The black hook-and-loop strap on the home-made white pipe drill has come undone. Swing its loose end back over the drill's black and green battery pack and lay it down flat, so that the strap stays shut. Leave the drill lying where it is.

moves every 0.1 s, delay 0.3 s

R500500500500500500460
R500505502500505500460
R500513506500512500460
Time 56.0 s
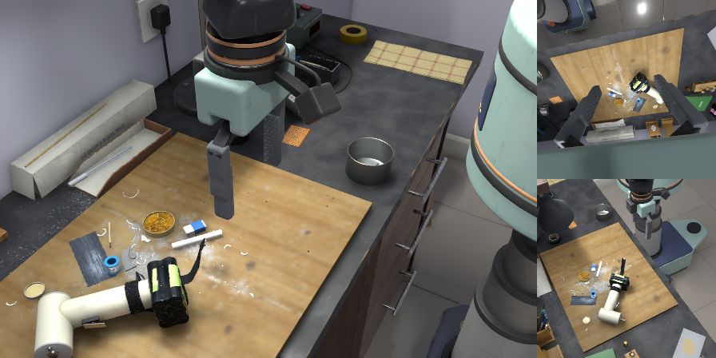C541 R495590351500600500451500413080e554460376

R500525512500518500500
R499536517500522500500
R498545520500523500460
R496549520500524500460
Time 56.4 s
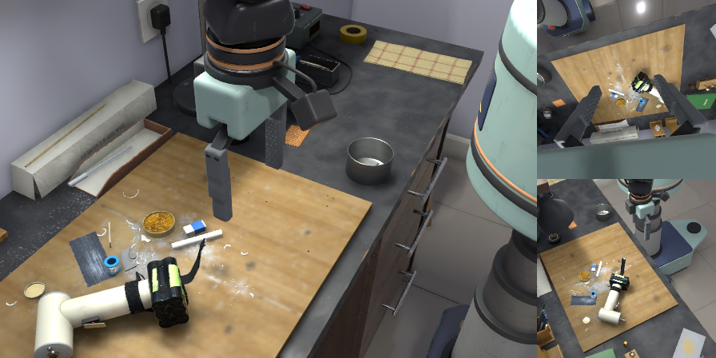C541 R495592352500600500445500417076e554461376

R495551518500523500500
R494552517500524500500
R492551514500523501500
R491548511500524501500
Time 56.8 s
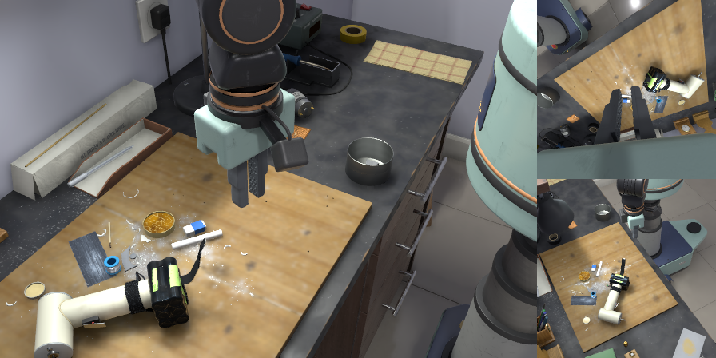C541 R494607358501600500425500434001e548468373

R491540506500523501500
R492530503500523500500
R494519501500519500500
R497510500
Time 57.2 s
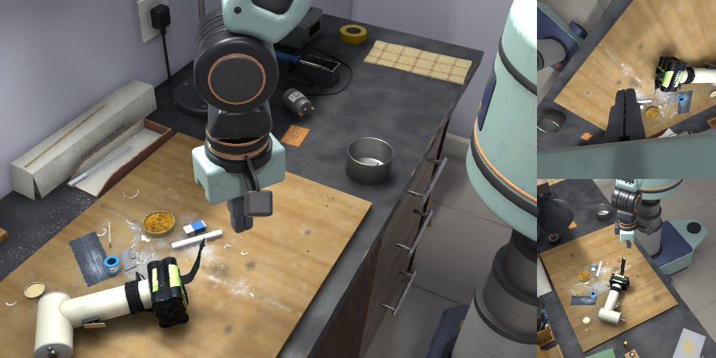C541 R492623363500600500410500456000e539480371

hold
hold
hold
R489502497
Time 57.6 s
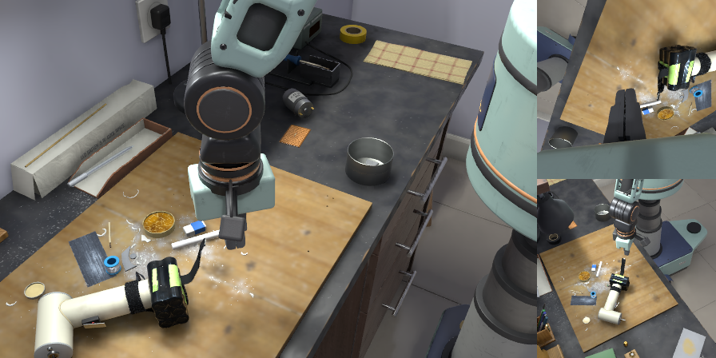C541 R490630363500600500403500475000e536487369

R476504494
R464502492
R458498490
R456497489
R455500489
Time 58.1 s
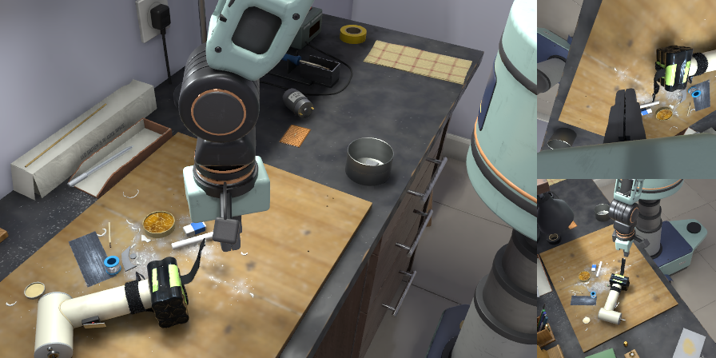C541 R487630363500600500403500475000e535489368

R456509489
R459514490
R467518492
R475519494
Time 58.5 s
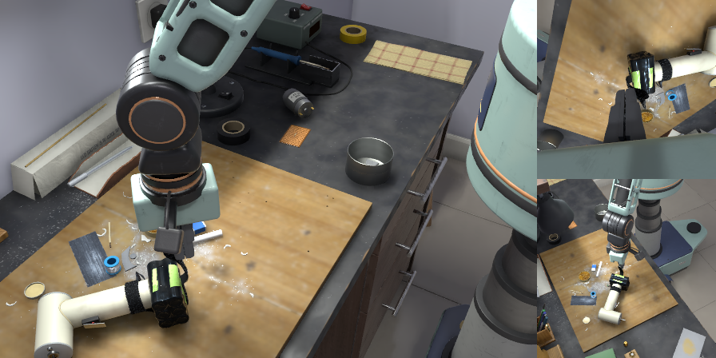C541 R473630359500600500403500475000e532497367

R484518496
R491517497
R495514499
R498512500
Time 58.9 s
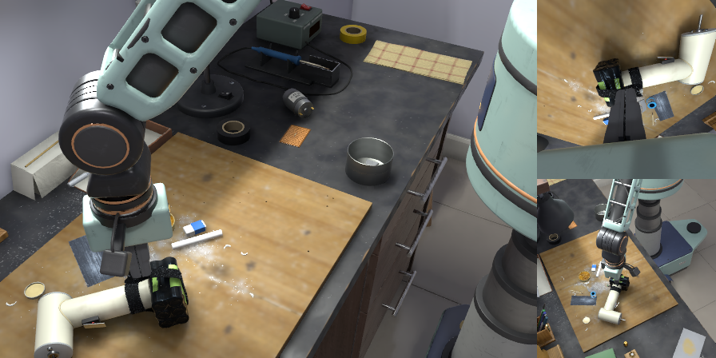C541 R461636356501600500403501475000e528509367

R499507500
R500502500
R500493500
R500482500
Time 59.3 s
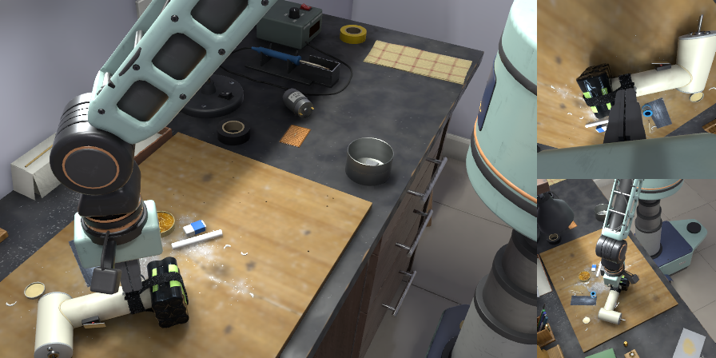C541 R459641355500600500403500475000e526516368

R501469500
R501462500
R500469500
R500483500500501500500
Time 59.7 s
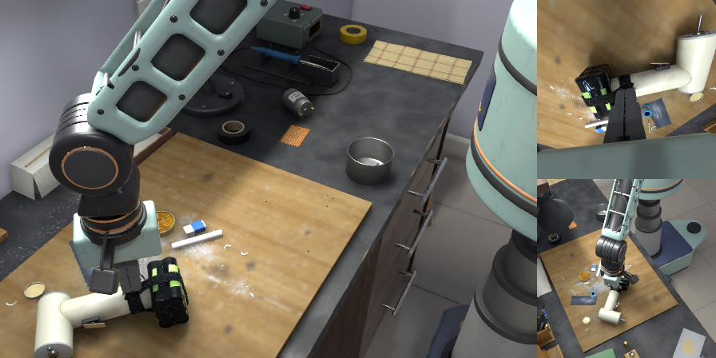C541 R458640355500600500403500475000e526515368

R501494500
hold
hold
hold
